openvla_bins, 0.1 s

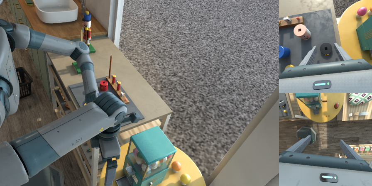R -118 228 749, -16 72 67, 33 68 -66, 128. L -180 163 1456, 28 50 82, 51 64 -57, 78. Base. Camera 1168, 16 -73 -67

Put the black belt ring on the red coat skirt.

128 128 128 128 128 128 255 128 129 129 128 128 128 155 128 128 128
